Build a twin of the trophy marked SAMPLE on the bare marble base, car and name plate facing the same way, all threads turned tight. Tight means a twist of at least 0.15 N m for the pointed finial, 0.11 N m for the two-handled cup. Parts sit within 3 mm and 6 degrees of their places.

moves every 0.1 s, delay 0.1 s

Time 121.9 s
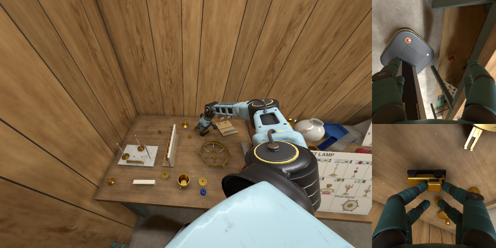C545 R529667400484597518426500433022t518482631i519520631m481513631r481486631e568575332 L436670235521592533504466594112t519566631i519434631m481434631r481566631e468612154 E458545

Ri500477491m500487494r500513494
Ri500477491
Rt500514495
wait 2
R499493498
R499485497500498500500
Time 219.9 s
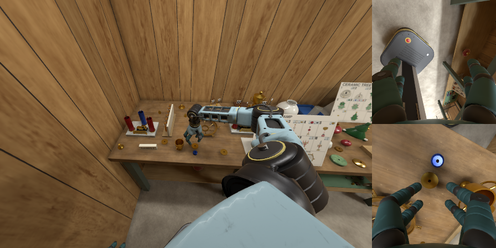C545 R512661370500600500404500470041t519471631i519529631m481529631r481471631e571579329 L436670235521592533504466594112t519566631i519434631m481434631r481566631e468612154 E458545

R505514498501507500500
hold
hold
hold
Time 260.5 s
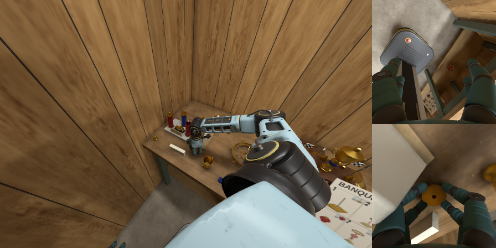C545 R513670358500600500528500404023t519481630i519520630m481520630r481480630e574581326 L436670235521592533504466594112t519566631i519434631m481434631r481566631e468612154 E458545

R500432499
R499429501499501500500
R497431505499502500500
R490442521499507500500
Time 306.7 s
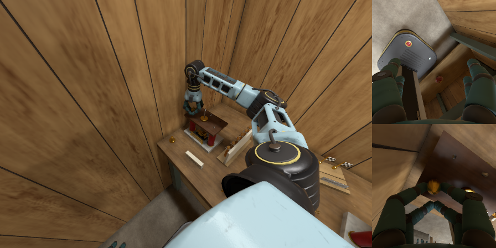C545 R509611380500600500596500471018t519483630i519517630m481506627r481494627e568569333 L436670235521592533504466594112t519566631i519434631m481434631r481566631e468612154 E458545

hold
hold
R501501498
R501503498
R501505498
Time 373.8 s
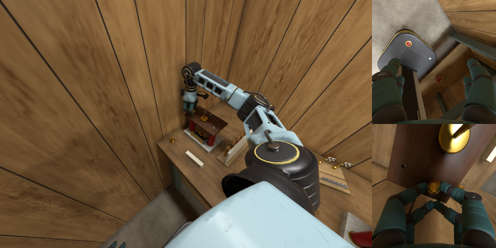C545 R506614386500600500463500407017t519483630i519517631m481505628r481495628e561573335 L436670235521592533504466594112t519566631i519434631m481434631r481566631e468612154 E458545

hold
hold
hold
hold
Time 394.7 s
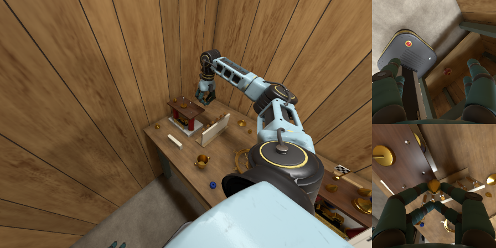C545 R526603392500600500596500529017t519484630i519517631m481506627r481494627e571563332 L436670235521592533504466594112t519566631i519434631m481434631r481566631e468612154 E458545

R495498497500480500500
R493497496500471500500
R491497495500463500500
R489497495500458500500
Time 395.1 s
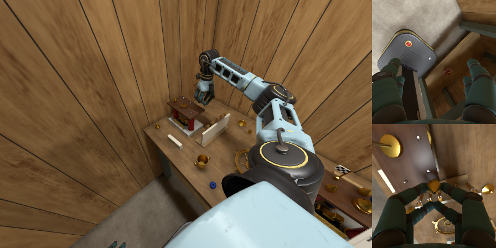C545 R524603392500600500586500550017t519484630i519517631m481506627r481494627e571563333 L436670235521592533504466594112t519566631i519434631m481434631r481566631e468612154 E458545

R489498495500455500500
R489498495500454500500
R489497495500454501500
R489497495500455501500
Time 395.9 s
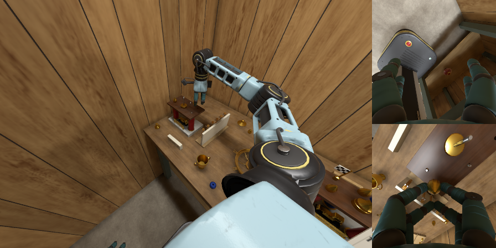C545 R516602389500600500500500600017t519484630i519517631m481506627r481494627e567564334 L436670235521592533504466594112t519566631i519434631m481434631r481566631e468612154 E458545

R493497496501469500500i500480491
R495497497501479500500
R497498498500489500500
hold
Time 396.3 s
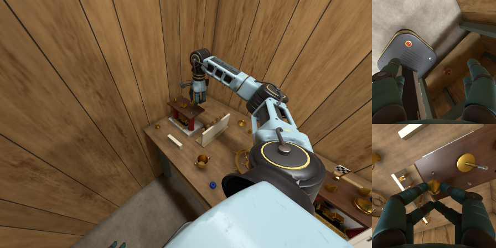C545 R514602388500600500466500594017t519484630i519517630m481506627r481494627e566564335 L436670235521592533504466594112t519566631i519434631m481434631r481566631e468612154 E458545

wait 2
R500499498
hold
R499501498
R498505497
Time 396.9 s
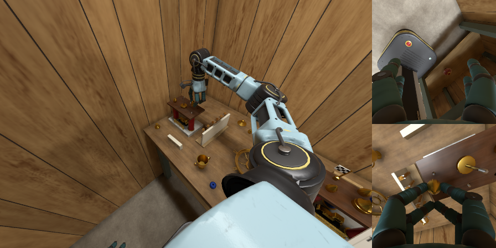C545 R514602388500600499464500593017t519483630i519517630m481506627r481494627e566564335 L436670235521592533504466594112t519566631i519434631m481434631r481566631e468612154 E458545

R496512496
R495519495
R495522496
R496520497
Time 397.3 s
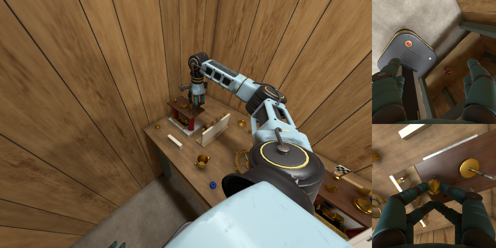C545 R513606388500600499464501593017t519483630i519517630m481506627r481494627e566565335 L436670235521592533504466594112t519566631i519434631m481434631r481566631e468612154 E458545

R498513498
hold
hold
hold
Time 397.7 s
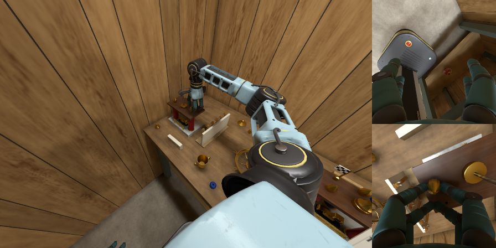C545 R512611387500600499464501593017t519483630i519517630m481506627r481494627e566566334 L436670235521592533504466594112t519566631i519434631m481434631r481566631e468612154 E458545

R500499498501499500500
hold
hold
R500499499500500500500
hold
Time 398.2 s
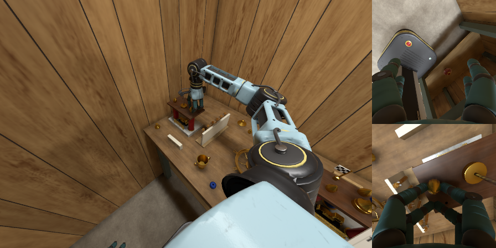C545 R512611387500600500463500593017t519483630i519517630m481506627r481494627e566566334 L436670235521592533504466594112t519566631i519434631m481434631r481566631e468612154 E458545

hold
hold
R499501499
R499503499
R500505499
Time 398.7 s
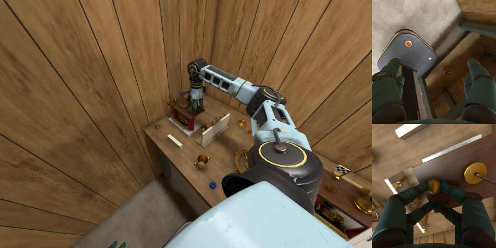C545 R512611387500600500463500593017t519483630i519517630m481506627r481494627e566566334 L436670235521592533504466594112t519566631i519434631m481434631r481566631e468612154 E458545

R500506499
R500506498
R500505498
R500503498
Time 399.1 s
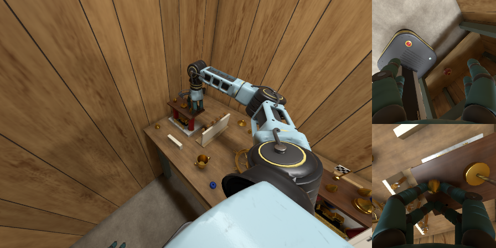C545 R512613387500600500463500593017t519483630i519517630m481506627r481494627e566567334 L436670235521592533504466594112t519566631i519434631m481434631r481566631e468612154 E458545

R500499498
R499499498
hold
hold
hold
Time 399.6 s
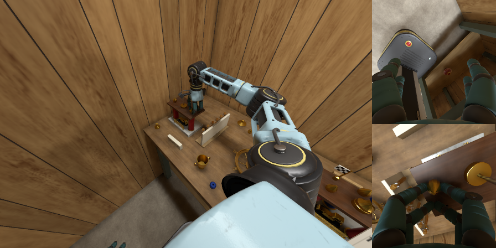C545 R512614387500600500463500593017t519483630i519517630m481506627r481494627e566567334 L436670235520592533504466594112t519566631i519434631m481434631r481566631e468612154 E458545

hold
R499499498500501500500
R499499497500508500500
R500499496500518500500
R500499493500535500500
R500499490500551500500
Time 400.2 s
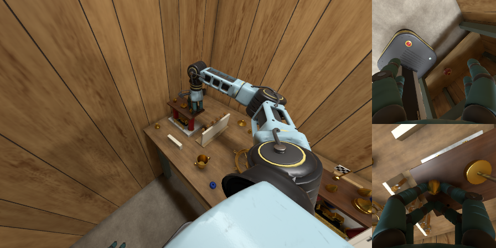C545 R512614387500600500470500596017t518483630i519517630m481506627r481494627e566567334 L436670235520592533504466594112t519566631i519434631m481434631r481566631e468612154 E458545

R498499488500563500500
R497499488500567500500
R494499488500569500500
R492499489500569500500
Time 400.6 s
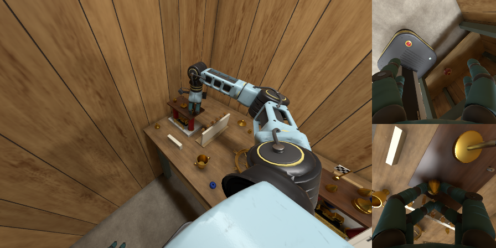C545 R512614384500600500533500594017t518484630i519517630m481506627r481494627e568567333 L436670235520592533504466594112t519566631i519434631m481434631r481566631e468612154 E458545

R491499491500569500500
R490499493500569500500
R489499495500569500500
R488499497500569500500
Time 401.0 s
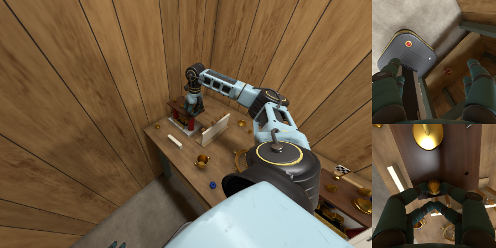C545 R509614381500600500591500542017t518484630i519517630m481506627r481494627e568568333 L436670235520592533504466594112t519566631i519434631m481434631r481566631e468612154 E458545

R488500499500568500500
R488500501500568500500
R489499503500568500500
R490499505500568500500
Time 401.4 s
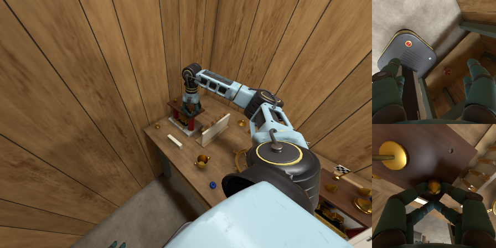C545 R506614381500600500594500465017t519484630i519517630m481506627r481494627e565570334 L436670235520592533504466594112t519566631i519434631m481434631r481566631e468612154 E458545

R492499507500568500500
R494500507501565500500
R496500505501547500500
hold
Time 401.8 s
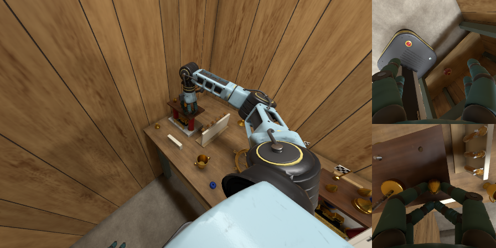C545 R503614384500600500541500409017t519484630i519517630m481506627r481494627e561571335 L436670235520592533504466594112t519566631i519434631m481434631r481566631e468612154 E458545

hold
hold
R499499498500500500500
hold
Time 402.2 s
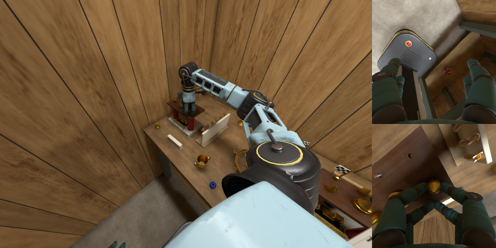C545 R503614385500600500520500402017t519483631i519517630m481506627r481494627e560571336 L436670235520592533504466594112t519566631i519434631m481434631r481566631e468612154 E458545

hold
R500499497500493500500t500506498i500489496m500496498r500504498
R500499495500483500500t500499500i500499500m500501500r500501500
R502499493500465500500t500498500i500502500m500502500r500498500
R504499491500449500500t500496500i500504500m500504500r500496500
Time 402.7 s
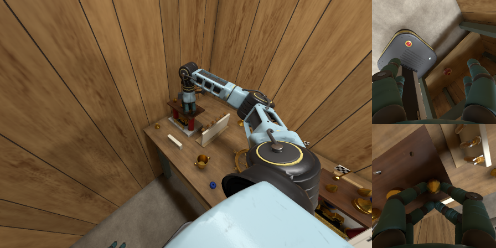C545 R503614384500600500530500405020t519482631i519518630m481508627r481494627e560571336 L436670235521592533504466594112t519566631i519434631m481434631r481566631e468612154 E458545

R506499491500437500500t500495500i500506500m500509502r500490502
R508499491500432500500t500495500i500507500m500511503r500488503
R510499493500431500500t500498500i500504500m500511503r500489503
R511499495500431500500i500500501m500508502r500492502
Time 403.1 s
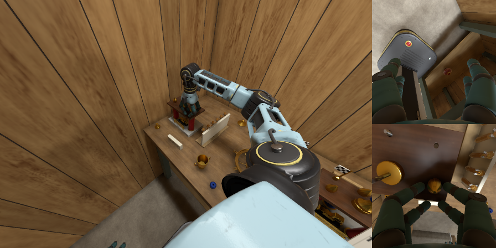C545 R505614382500600500585500447032t519476631i519524631m481516629r481484629e564570335 L436670235521592533504466594112t519566631i519434631m481434631r481566631e468612154 E458545

R511499497500432500500r500495501
R511499499500432500500i500499500m500503501r500496501
R511499501500431500500
R510499503500431500500
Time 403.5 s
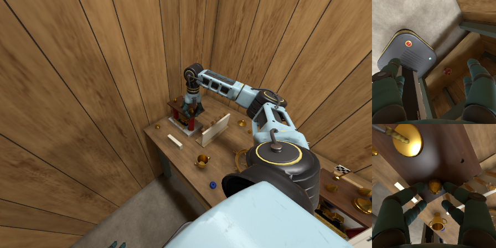C545 R508614381500600501597500524031t519476631i519523631m481522631r481478631e567569334 L436670235521592533504466594112t519566631i519434631m481434631r481566631e468612154 E458545

R509499505500431500500
R508499507500431500500
R506499508500431500500
R504499509500431500500
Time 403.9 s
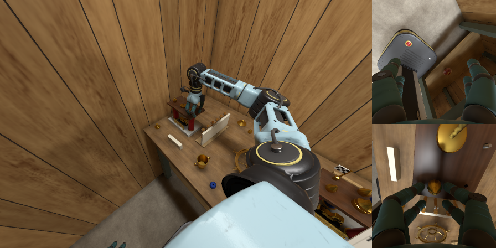C545 R512614383500600500551500586031t519476631i519524631m481523631r481477631e569568333 L436670235521592533504466594112t519566631i519434631m481434631r481566631e468612154 E458545

R501499510500431500500
R499499509500435500500
R499499506500454500500
R499499502501475500500
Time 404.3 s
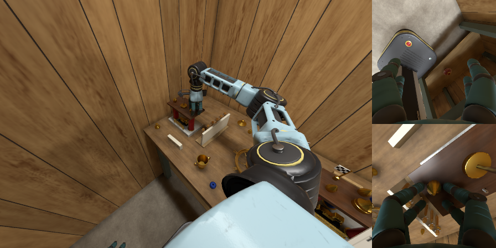C545 R512614387500600499476500597031t519476631i519524631m481523631r481477631e567568334 L436670235521592533504466594112t519566631i519434631m481434631r481566631e468612154 E458545

hold
hold
hold
R500499499
Rt500511500i500489500m500490500r500511500
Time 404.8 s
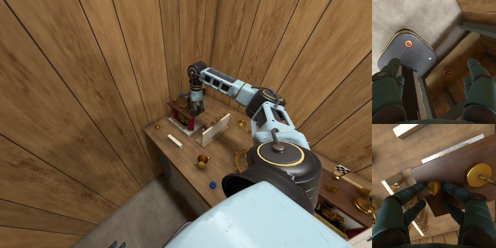C545 R512614387500600500463500593031t519476631i519524631m481523631r481477631e566568334 L436670235521592533504466594112t519566631i519434631m481434631r481566631e468612154 E458545

R501499500t500503499i500495499m500495499r500505499
R501499500500501500500t500503500i500497500m500496500r500503500
Ri500501500m500495500r500504500
R501498499500501500500t500499500m500496500
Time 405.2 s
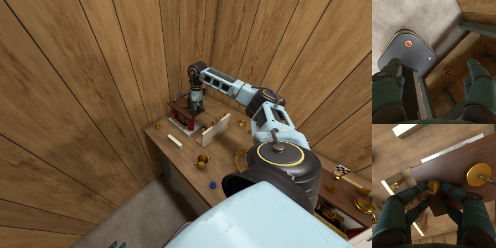C545 R512614388500600500463500593022t519481631i519519631m481517631r481482631e566568334 L436670235521592533504466594112t519566631i519434631m481434631r481566631e468612154 E458545

R500499498500502500500m500496500
R500499498500504500500t500504499i500494498m500496498r500504498
R500499497500508500500t500511497i500485495m500488495r500512495
R501499496500518500500t500515495i500478491m500481491r500519491
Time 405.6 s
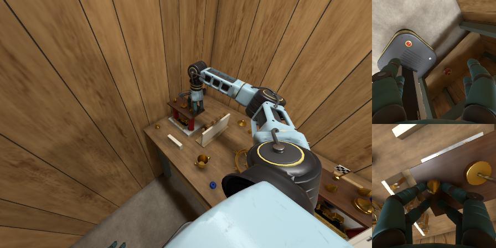C545 R512614388500600500465500594022t519481631i519519631m481513631r481486631e566568334 L436670235521592533504466594112t519566631i519434631m481434631r481566631e468612154 E458545

R501499494500530500500t500514495i500479491m500483492
R501499491500545500500t500515495i500478491r500512494
R500498489500557500500r500512494
R498499488500566500500e506497498
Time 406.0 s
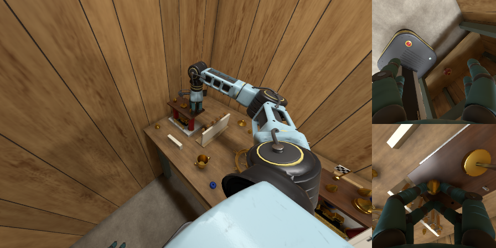C545 R512614386500600500494500600017t519483630i519517630m481505627r481494627e568568334 L436670235521592533504466594112t519566631i519434631m481434631r481566631e468612154 E458545

R495499489500570500500
R493499490500572500500
R491499491500573500500
R490499493500573500500
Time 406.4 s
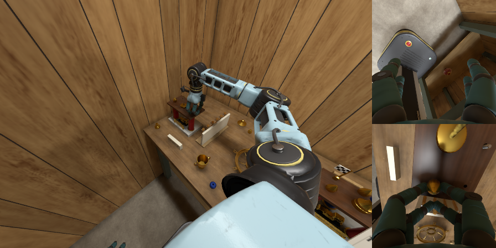C545 R511614383500600500566500575017t519483631i519517631m481505627r481494627e569567333 L436670235521592533504466594112t519566631i519434631m481434631r481566631e468612154 E458545

R489499495500572500500
R489499498500572500500
R489499500500572500500
R489499502500573500500
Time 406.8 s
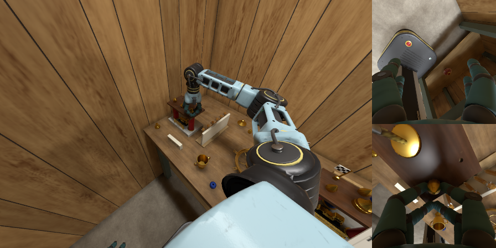C545 R508614381500600500600500501017t519483631i519517631m481505627r481494627e567568334 L436670235521592533504466594112t519566631i519434631m481434631r481566631e468612154 E458545

R490499505500572500500
R491499507500572500500
R493499508500572500500
R496499507500560500500
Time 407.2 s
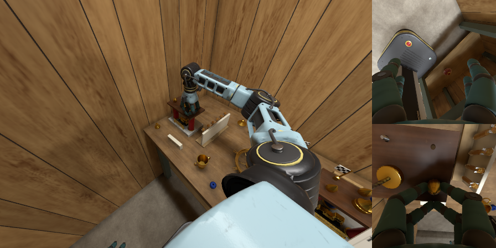C545 R504614383500600500568500426017t519484631i519517631m481505627r481494627e563570335 L436670235521592533504466594112t519566631i519434631m481434631r481566631e468612154 E458545

R498499504501538500500
hold
hold
hold
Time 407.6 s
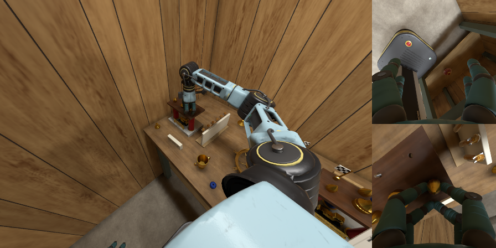C545 R503614385500600500521500402017t519484631i519517631m481505627r481494627e561571336 L436670235521592533504466594112t519566631i519434631m481434631r481566631e468612154 E458545

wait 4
R501499498
hold
hold
R501499497500493500500t500511496i500483493m500491496r500509496
R501499496500484500500t500504499i500494498m500497499r500503499
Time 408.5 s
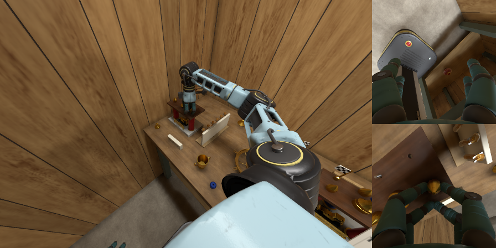C545 R503614385500600500520500402017t519483631i519517631m481505627r481494627e561571335 L436670235521592533504466594112t519566631i519434631m481434631r481566631e469612154 E458545

R503499493500466500500t500499500i500501500m500501500r500499500
R505499491500450500500t500497500i500503500m500503500r500497500
R507499490500438500500t500495500i500505500m500505500r500495500
R508499491500433500500t500494500i500507500m500512502r500489502
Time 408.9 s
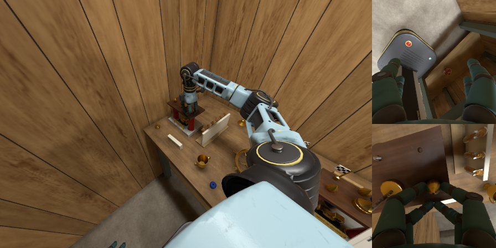C545 R504614383500600500558500418023t519480631i519519631m481507628r481491628e562570335 L436670235521592533504466594112t519566631i519434631m481434631r481566631e468612154 E458545

R508499493500431500500t500495499i500504500m500513502r500488502
R510499495500431500500t500499500m500511502r500490502
R510499497500431500500m500507502r500493502
R511499499500432500500m500504501
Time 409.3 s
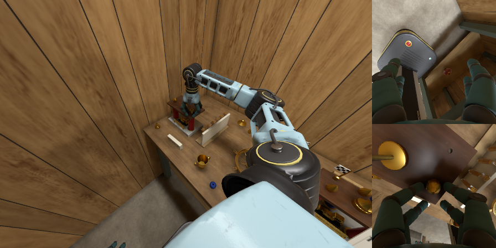C545 R507614381500600500599500484032t519475631i519524631m481520630r481480630e566569334 L436670235521592533504466594112t519566631i519434631m481434631r481566631e468612154 E458545

R511499501500431500500
R510499503500431500500
R509499506500431500500m500501500r500499500
R507499507500431500500
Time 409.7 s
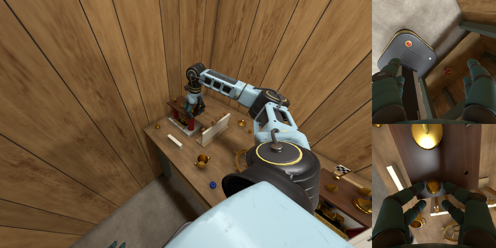C545 R511614382500600500580500560031t519476631i519524631m481523631r481477631e569568333 L436670235521592533504466594112t519566631i519434631m481434631r481566631e468612154 E458545

R506499509500432500500
R504499509500431500500
R502499510500431500500
R499499509501435500500
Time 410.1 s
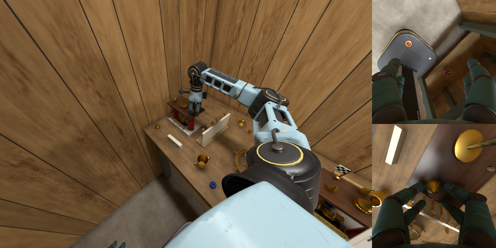C545 R513614385500600500514500599031t519476631i519524631m481523631r481477631e568567333 L436670235521592533504466594112t519566631i519434631m481434631r481566631e468612154 E458545

R499499506501454501500
R499498502500475500500
R500499499500491500500
hold
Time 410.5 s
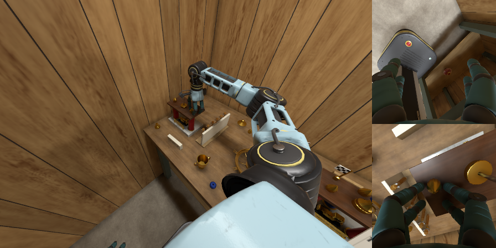C545 R512614387500600500464500593031t519476631i519524631m481523631r481476631e567568334 L436670235521592533504466594112t519566631i519434631m481434631r481566631e468612154 E458545

hold
hold
R499498499t500511500i500489500m500489500r500511500
R498498499t500504499i500494499m500495499r500506499
R498498499500501500500t500504500i500497500m500497500r500504500
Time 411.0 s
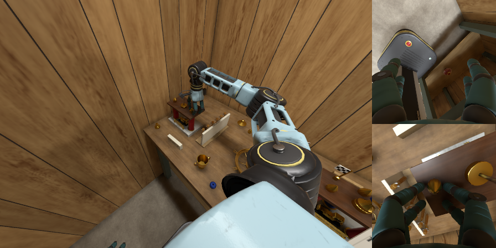C545 R512614387500600500463500593027t519478631i519522631m481522631r481478631e567568334 L436670235521592533504466594112t519566631i519434631m481434631r481566631e468612154 E458545

R499499499m500496500r500505500
R500499499500502500500t499500500
R500499498500503500500
R500499498500507500500t500504499i500495499m500497499r500504499
